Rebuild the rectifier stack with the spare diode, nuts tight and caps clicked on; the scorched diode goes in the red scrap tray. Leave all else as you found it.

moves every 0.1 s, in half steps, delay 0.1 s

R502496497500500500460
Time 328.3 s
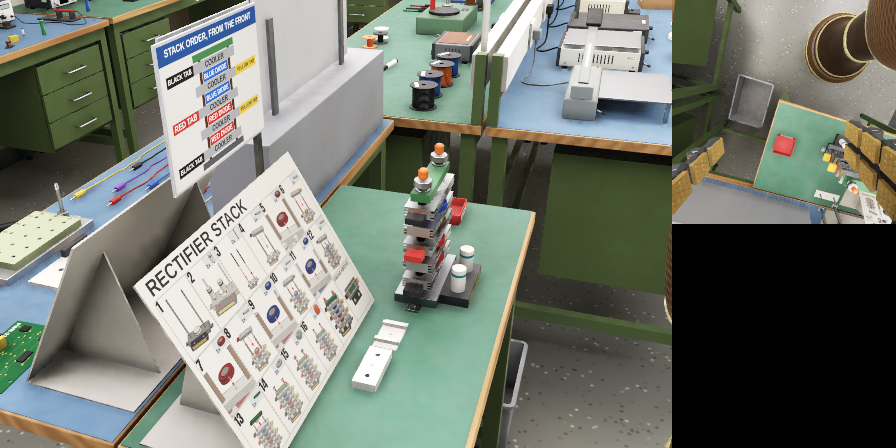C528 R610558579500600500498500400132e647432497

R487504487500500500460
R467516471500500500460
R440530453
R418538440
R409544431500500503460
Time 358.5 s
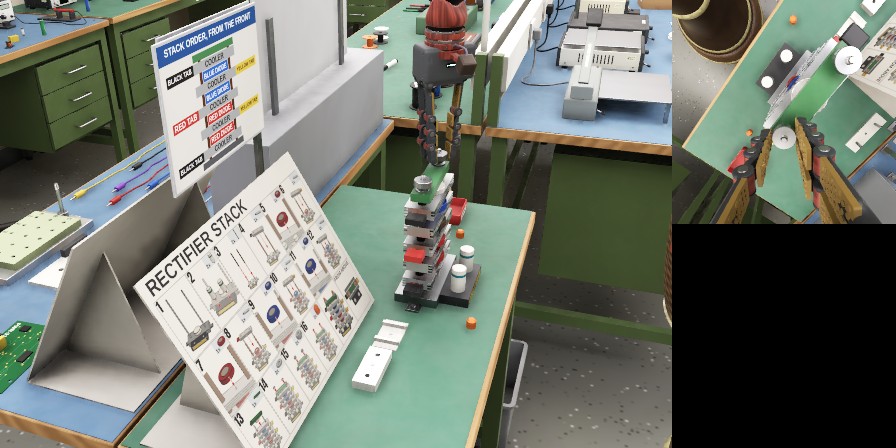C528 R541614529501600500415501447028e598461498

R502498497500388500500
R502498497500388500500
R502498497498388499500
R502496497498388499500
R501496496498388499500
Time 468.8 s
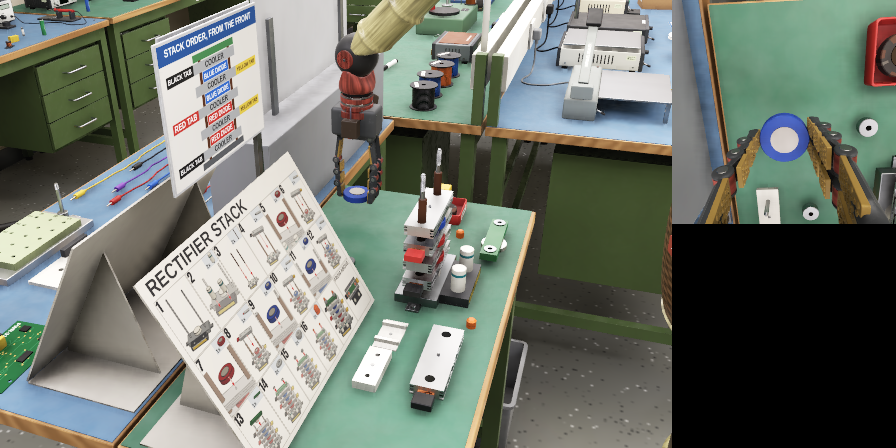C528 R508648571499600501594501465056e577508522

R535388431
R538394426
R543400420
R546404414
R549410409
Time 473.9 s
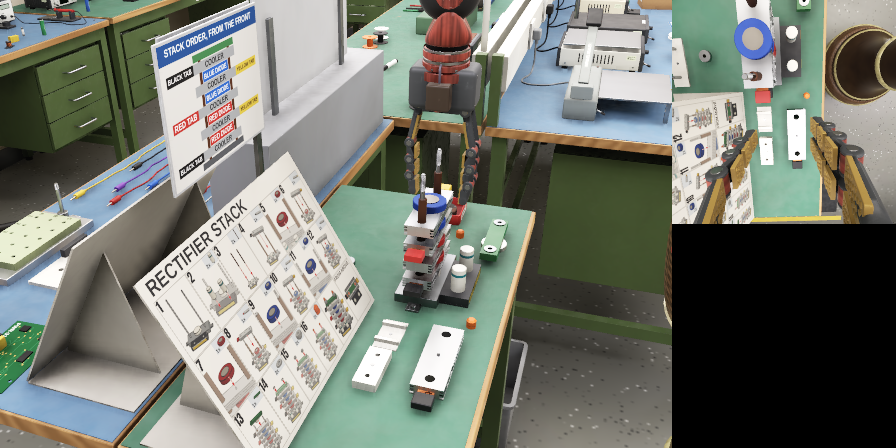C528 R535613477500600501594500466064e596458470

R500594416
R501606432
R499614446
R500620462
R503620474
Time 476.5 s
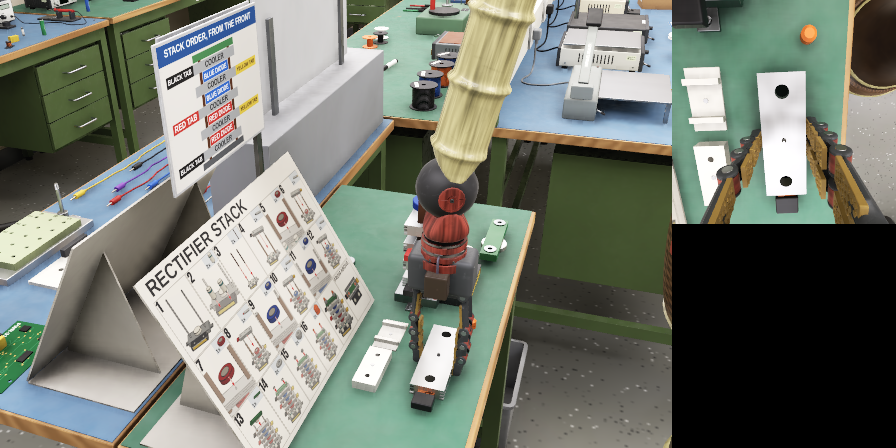C528 R535669458501600500594499466049e570500460

R502496501500500500490
R502496501500500500490
hold
R502496501
hold
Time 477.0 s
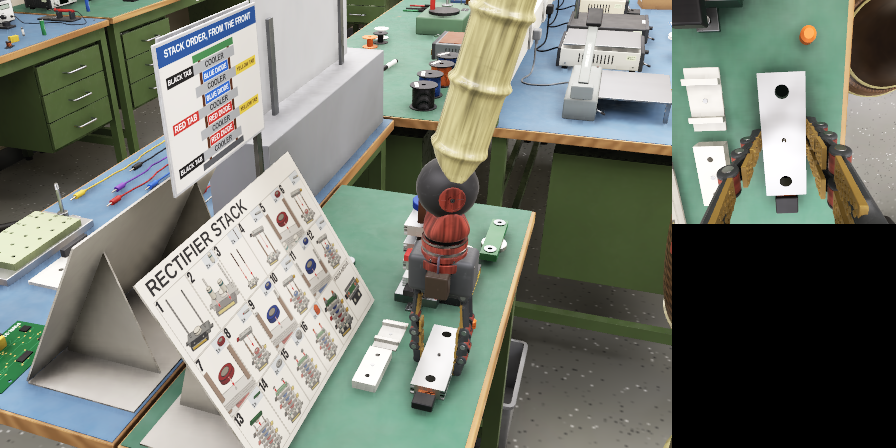C528 R535669458501600500594499466049e570500459

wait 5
R503494502
hold
hold
hold
R502464501
R502428501
R500392503
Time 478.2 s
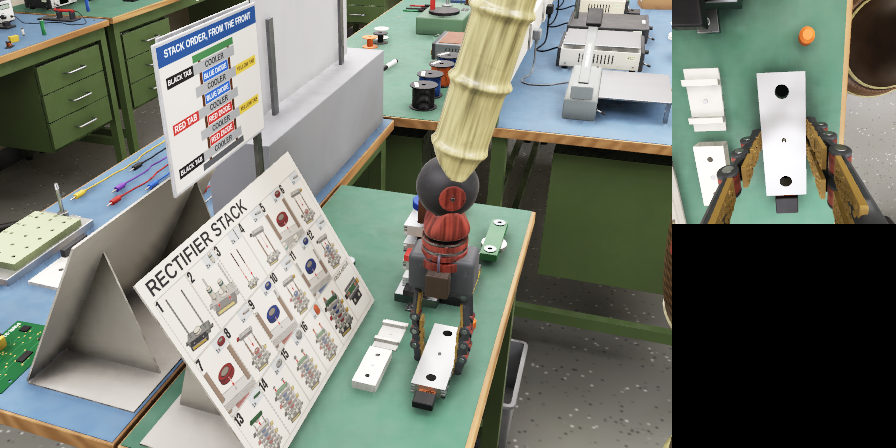C528 R535665458501600500594500466049e572494460

R504374508
R502364517
R503366525
R503370538
R503376551
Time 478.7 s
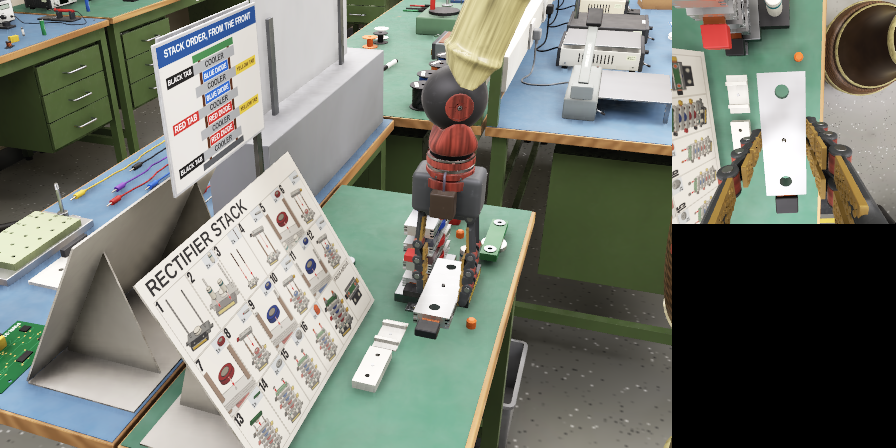C528 R535632462500600500594500466049e587467463

R503382567500500500500
R505392581
R504406598
R506424612
R505446622
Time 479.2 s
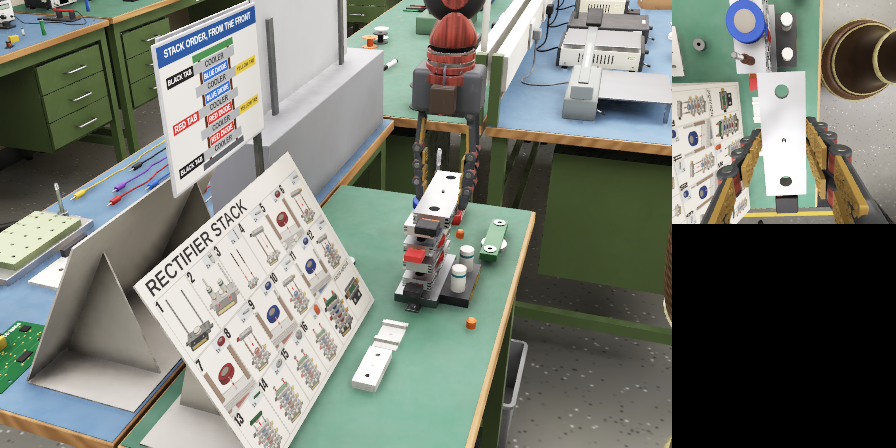C528 R536605483500600500594500466049e602452474

R506466627
R507490626
R506508615
R503524579503502500500
R502530540
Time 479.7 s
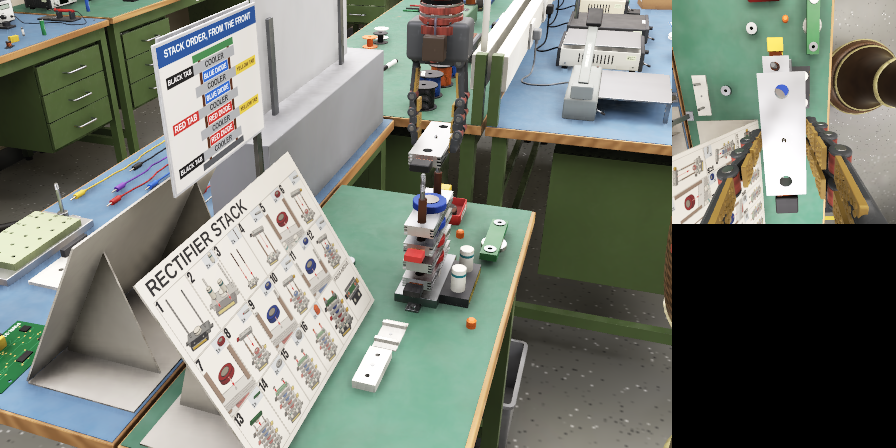C528 R537602514501600499594499466049e602455488

R503522512
hold
hold
hold
hold
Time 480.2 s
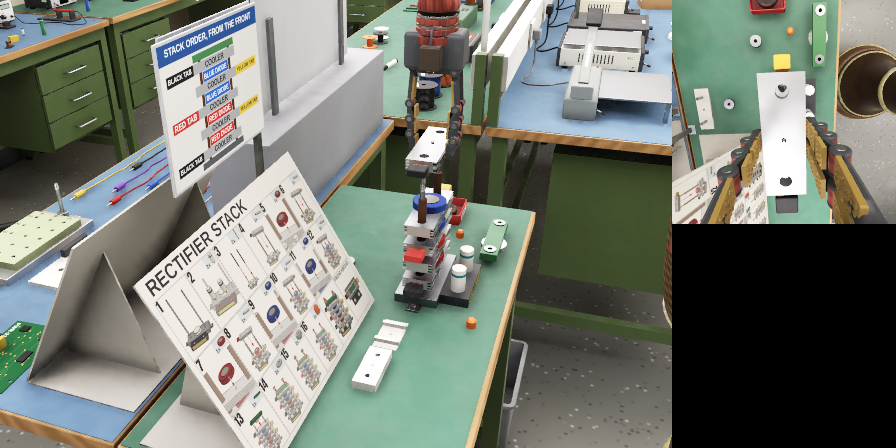C528 R537606517501600500594500465049e601457489

hold
R500496497
R501496496
hold
hold
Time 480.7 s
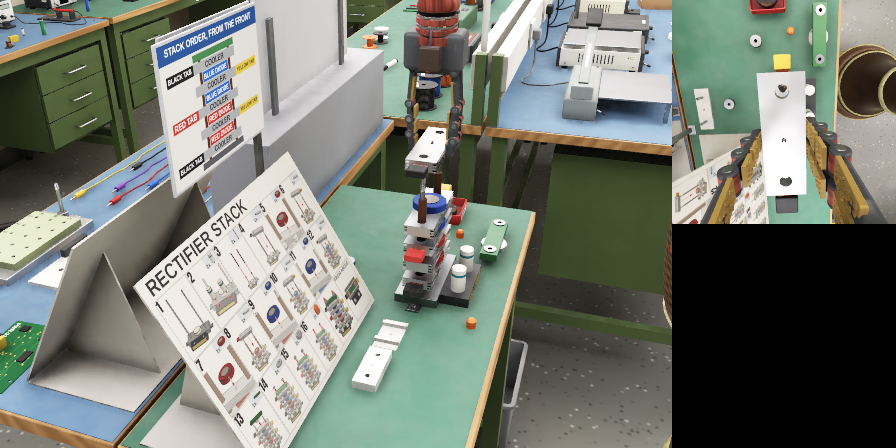C528 R536606517501600500594499465049e600457489

hold
R504506498
R502518497
R502524497
R501522498
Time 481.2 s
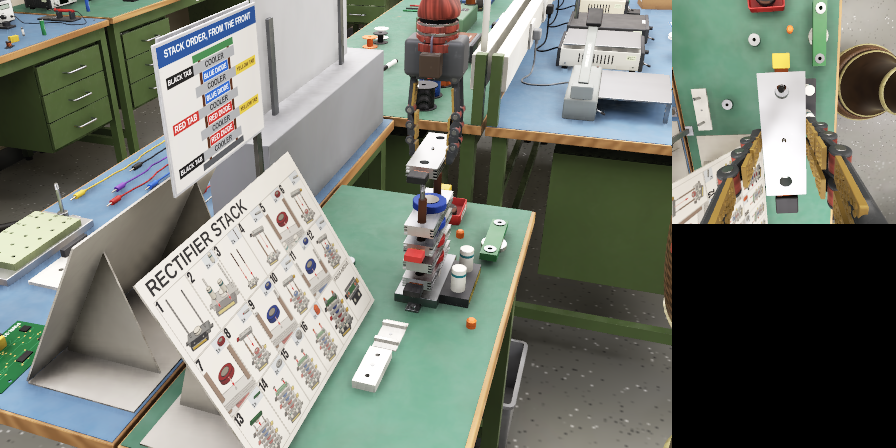C528 R536610517501600500594500465049e598459490

R504536498
R504550498
R502556497
R501552498
R502538497
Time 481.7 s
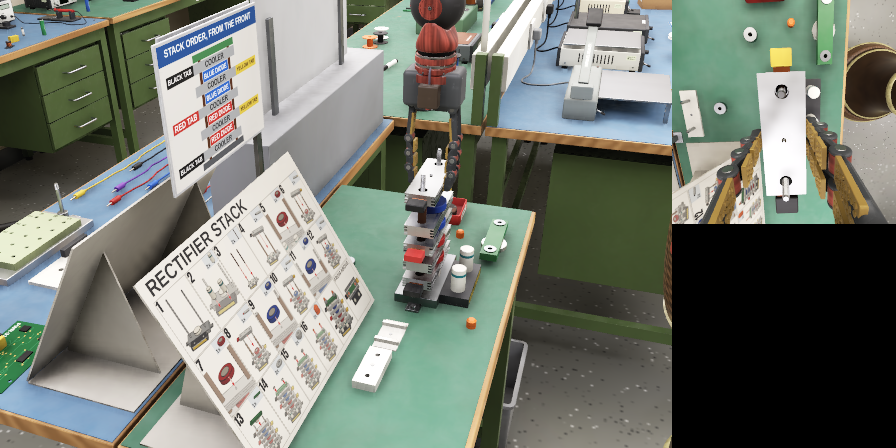C528 R537624517501600500594499465049e592468493

R504522498
hold
R504500498
hold
R501500498
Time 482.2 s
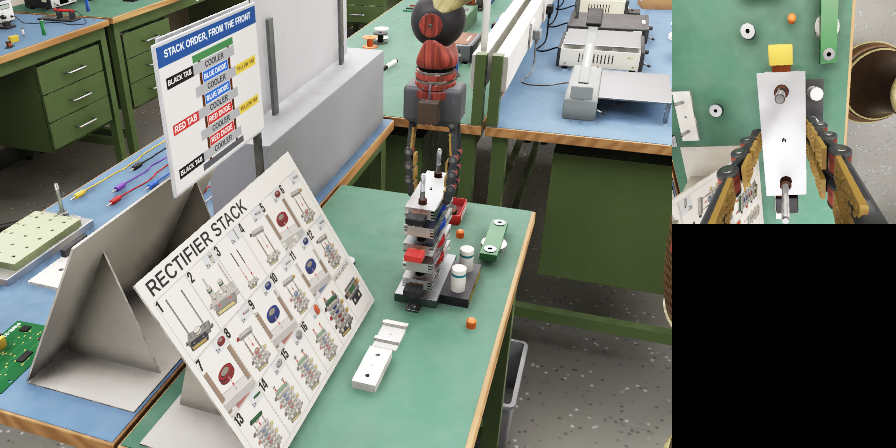C528 R537627517500600500594500465049e591470493

R501502498500500500515
hold
hold
hold
hold
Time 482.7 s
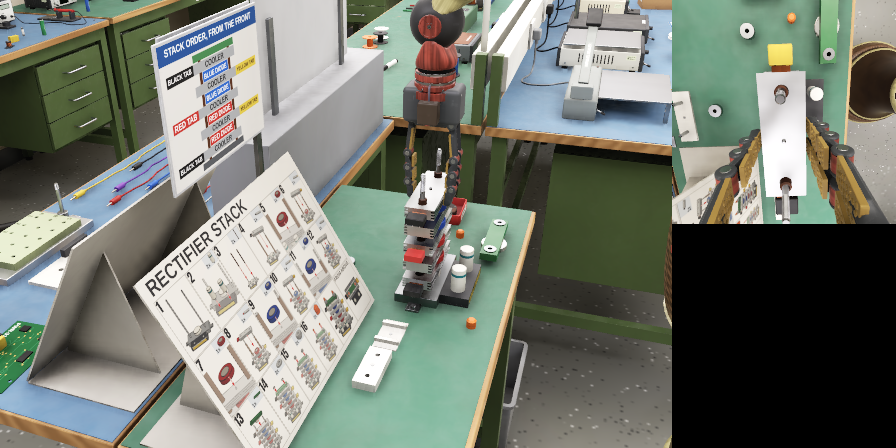C528 R537628517501600500594499465059e590470493

hold
R504490498
R504468498
R503440500500500500482
R509412505
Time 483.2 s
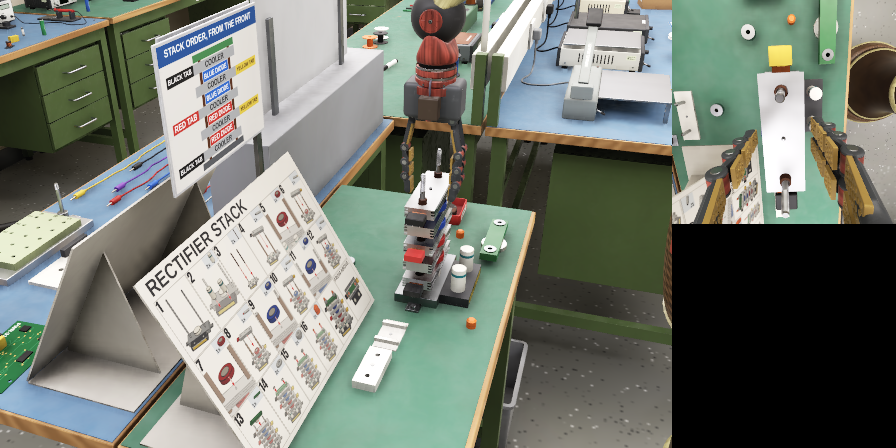C528 R537622517500600500594500465064e593466492

R523400513
R548414533
R570442550
R584480564
R591514569
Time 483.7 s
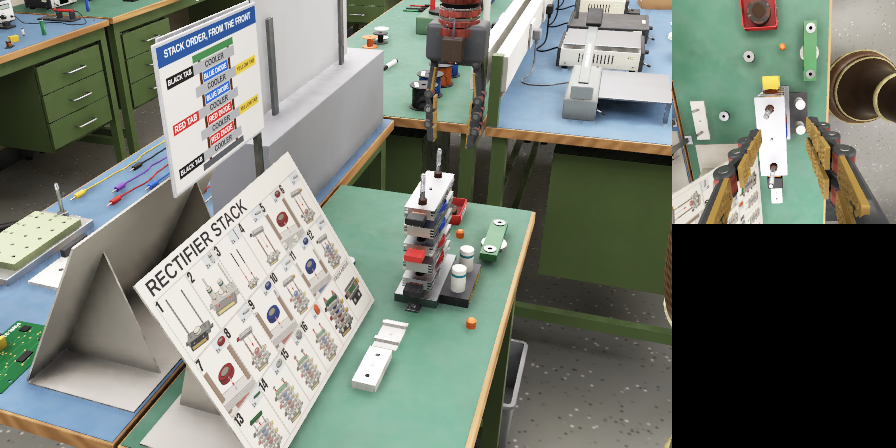C528 R550604527500600500594500465046e608453494

R587546567
R578566559
R568584549
R557594540
R545606530
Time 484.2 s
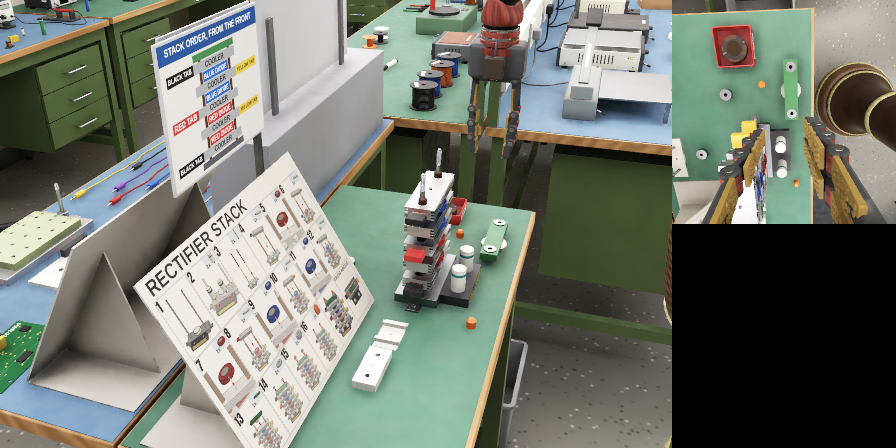C528 R569623543500600499594499465046e609463508

R532612521
R521616512
R512614504
R506598499
R504576495
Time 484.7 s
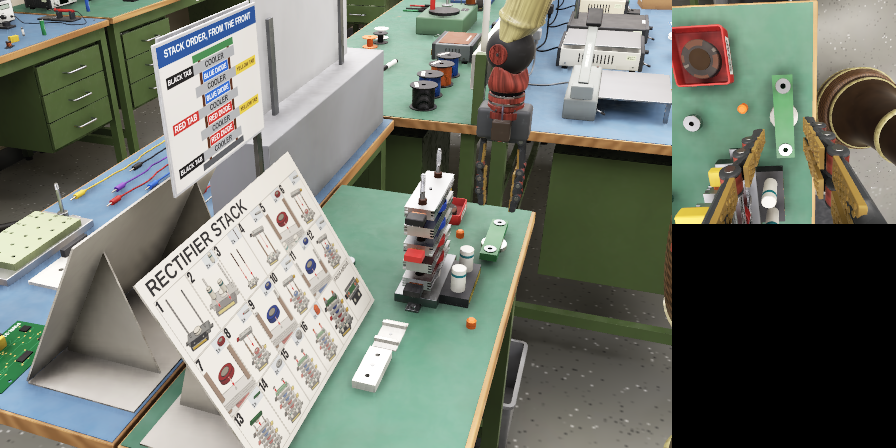C528 R573650546501600499594499465046e602480519

R504540495
hold
hold
R502498497
hold
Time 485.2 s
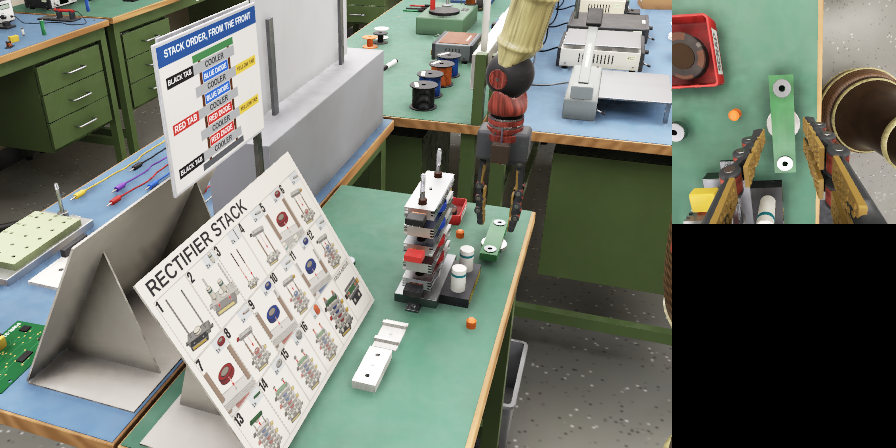C528 R573657546501600500594499465046e599489522

hold
R500520500
R500542500502500501460
R501544498500500500460
R501530498500500500460
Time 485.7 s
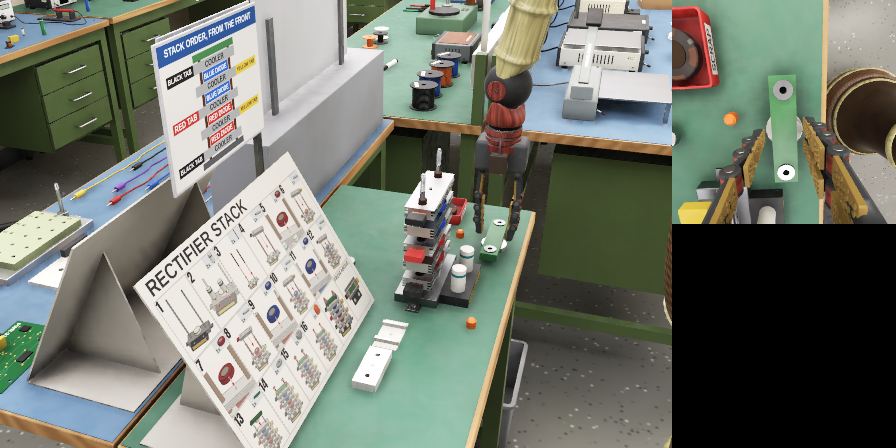C528 R573665546501600500594499465046e597495524

R502512497
R504502498
R501496498502500501460
R501496498502500501462
R501496498
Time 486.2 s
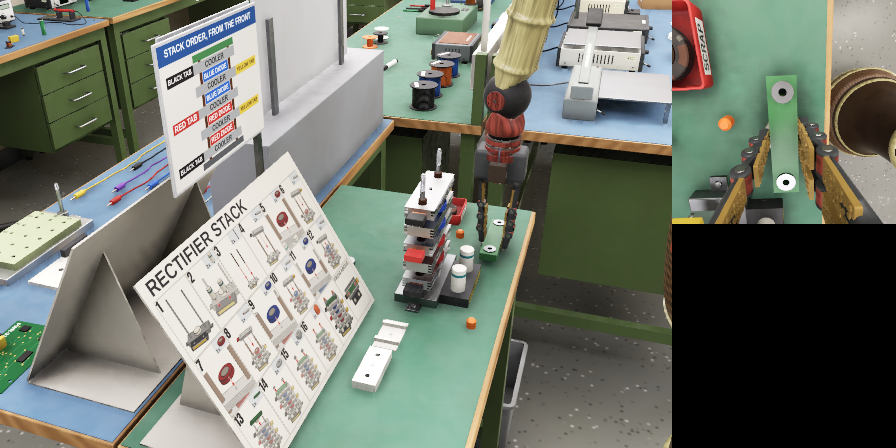C528 R573667546500600500594500465032e597497524

hold
hold
hold
hold
hold
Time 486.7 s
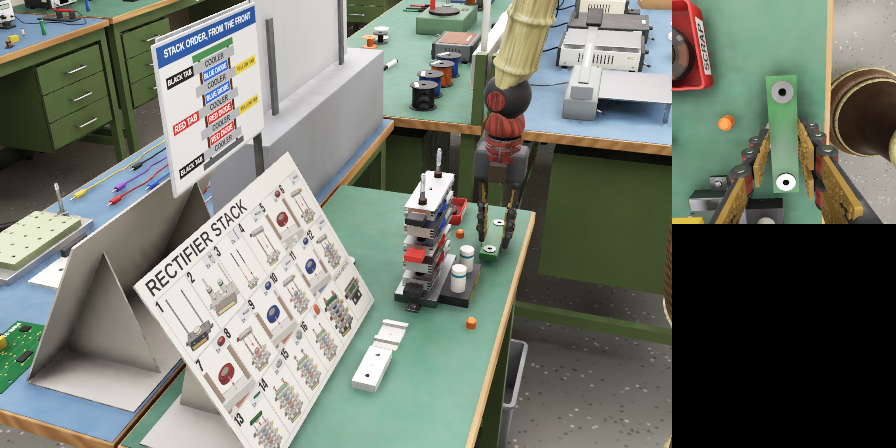C528 R573667546500600500594500465031e597497524

hold
R501494498
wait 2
R501468498
R502440497
R500408497
R501390493
R492378491
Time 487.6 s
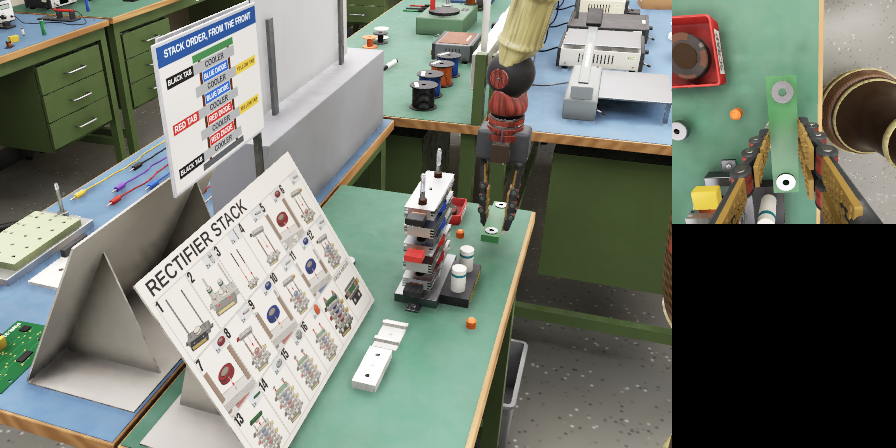C528 R573651546500600501594501465031e601483519

R486378486
R475380480
R468386472
R459392465
R450398457
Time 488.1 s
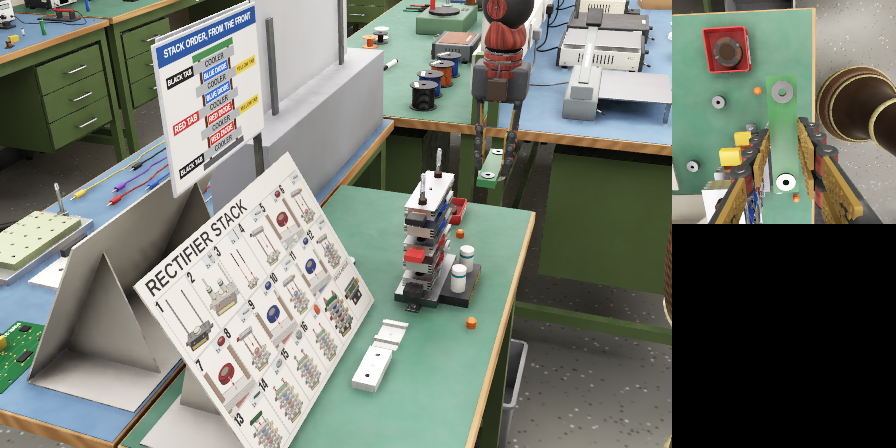C528 R567624541500600501594500465031e608465508

R439406449
R429418441
R421434435
R417448434
R425466437
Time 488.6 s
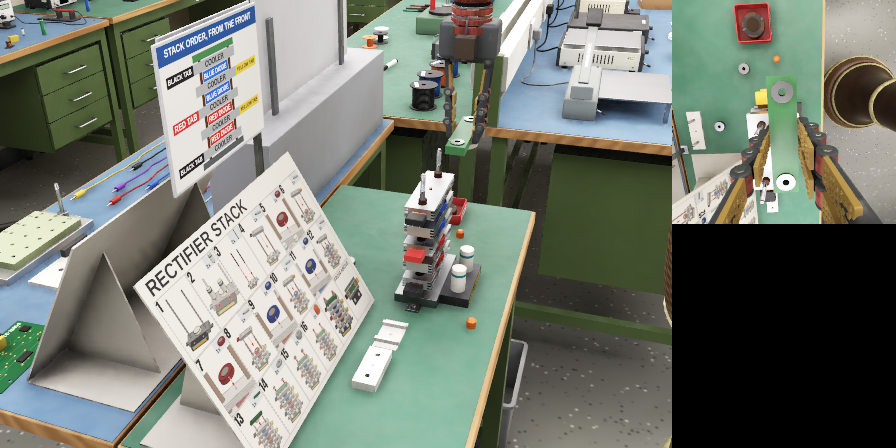C528 R547603525501600501594500465031e607453491

R437482447
R459502465
R478512483
R493510492
R500498497499500502500
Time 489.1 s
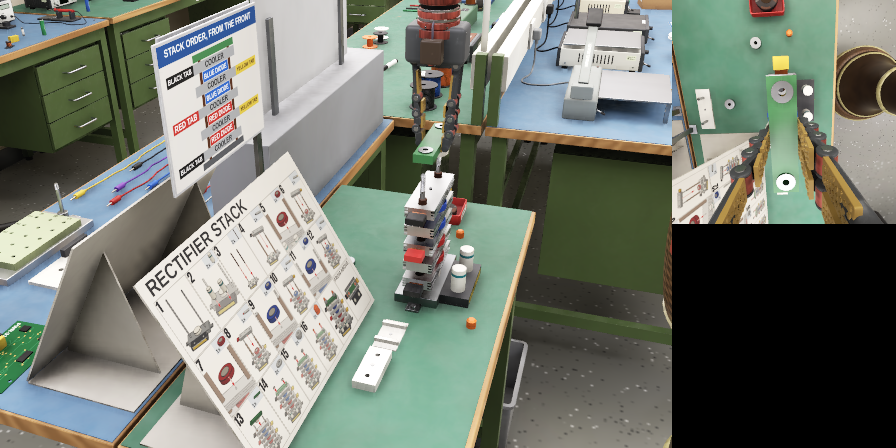C528 R537604517501600501594500465031e602456488

hold
hold
R502512497
R501528498
R501532498
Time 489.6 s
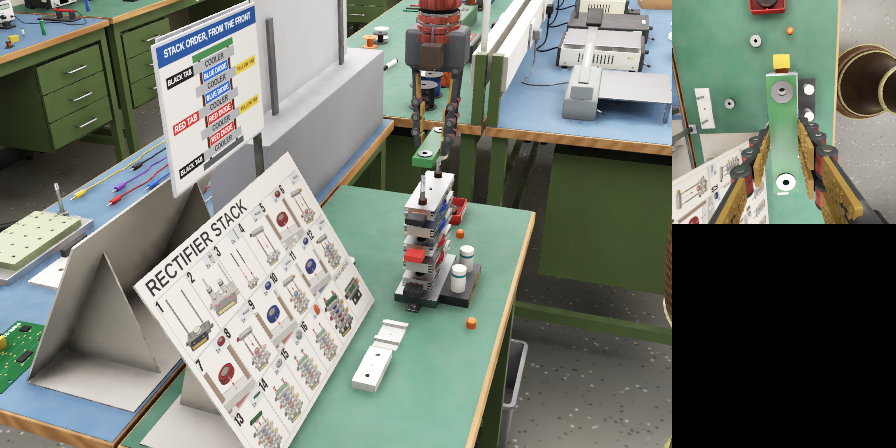C528 R537608517501600500594499465031e600458489

R500522500
R504518498
R505518497
R502524497
R501528498
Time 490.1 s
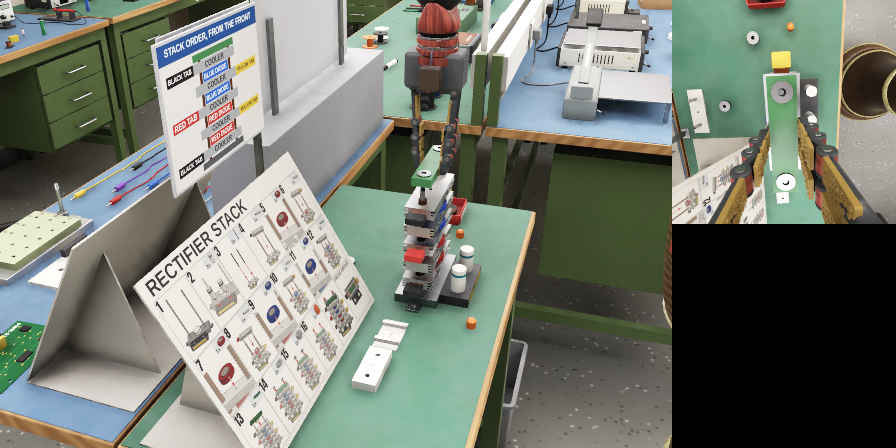C528 R537615517500600500594500465031e596462491

R501526498
R501520498
R502508497
hold
hold
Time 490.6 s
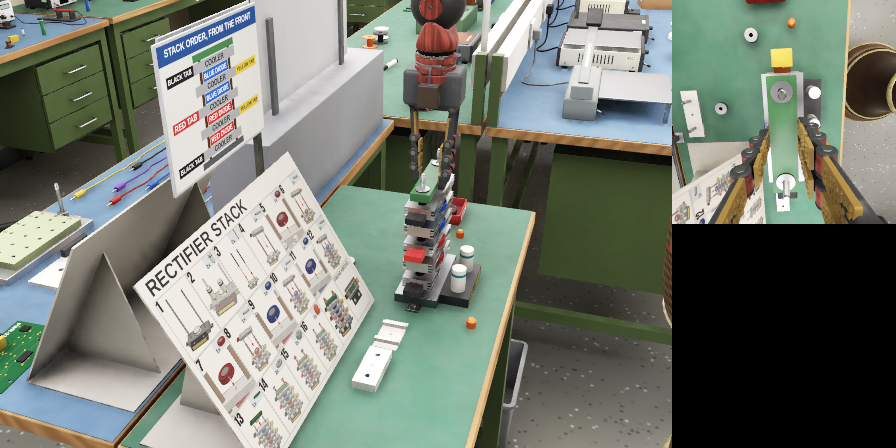C528 R536620517500600500594500465031e594465492

hold
R504500498500500500514
hold
hold
hold
hold
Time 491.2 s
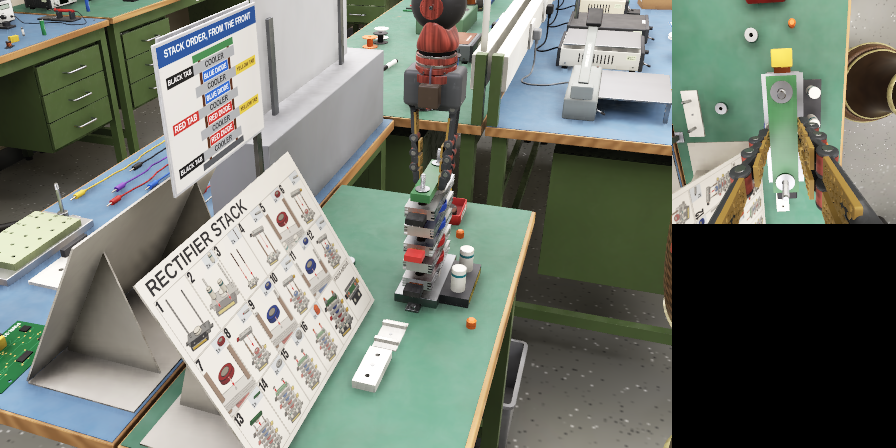C528 R537621517500600500594500465036e594466492

hold
R501498498
hold
R498486499500498500500
R497468500
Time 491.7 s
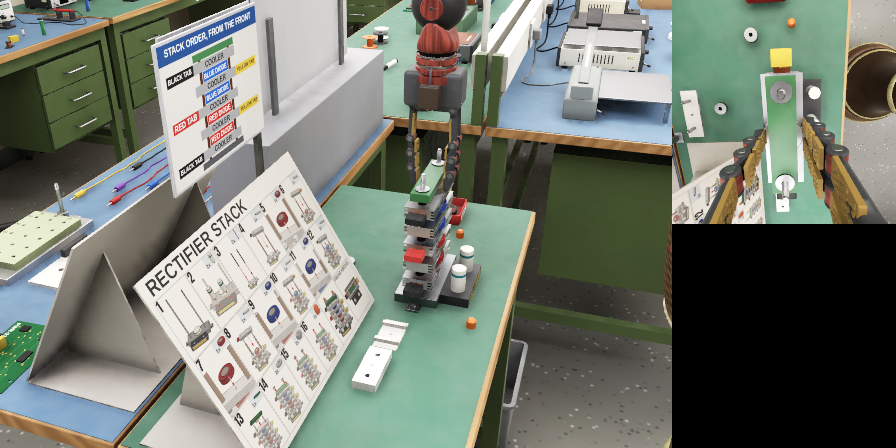C528 R536620517500600500594500466045e594465492

R478460508500490500500
R448466520500478500497
R417488531500468500500
R400516538500462500500
R402544537500460500500
